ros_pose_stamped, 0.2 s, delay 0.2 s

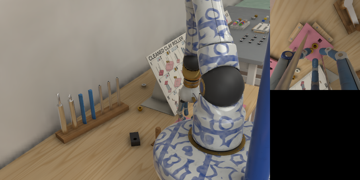R 224 -295 83, 5 -2 -100, 100 1 5, 27, tips 0 -21 146, 18 11 146, -19 12 146. Base. Camera -45 716 785, 39 -78 -48, -90 -42 -5
pose: {position: {x: 0.2241, y: -0.2948, z: 0.0833}, orientation: {x: 0.703, y: 0.710, z: 0.010, w: 0.024}}
gripper: {position: 0.0267}
thumb: {thumb_x: 0.0000, thumb_y: -0.0207, thumb_z: 0.1459}
index: {index_x: 0.0179, index_y: 0.0111, index_z: 0.1459}
middle: {middle_x: -0.0188, middle_y: 0.0116, middle_z: 0.1461}
base: {forward: 0.0000, left: 0.0000, turn_left: 0.000}

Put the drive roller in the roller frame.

pose: {position: {x: 0.2231, y: -0.2947, z: 0.1361}, orientation: {x: 0.703, y: 0.711, z: 0.010, w: 0.022}}
gripper: {position: 0.0272}
thumb: {thumb_x: 0.0000, thumb_y: -0.0217, thumb_z: 0.1469}
index: {index_x: 0.0185, index_y: 0.0112, index_z: 0.1469}
middle: {middle_x: -0.0186, middle_y: 0.0106, middle_z: 0.1471}
base: {forward: -0.0001, left: 0.0002, turn_left: 0.000}
